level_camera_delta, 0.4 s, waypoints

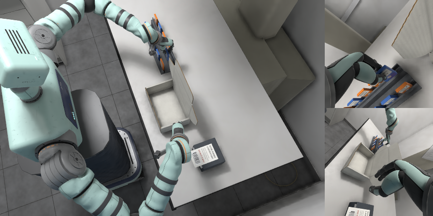R 58 965 273, 14 99 5, 1 -5 100, 26, tips 13 20 104, 18 59 106, 4 59 105. L 17 1074 738, -1 100 0, -94 -1 -34, 4, tips 13 -31 104, 19 -47 106, 3 -48 105. Base. Camera 1217, -1 93 37, 100 1 0

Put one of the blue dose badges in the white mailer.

R500500500500500500501t500500500i500500500m500500500 L440492427495500514496t502483493i498512495m501506498 B500500500
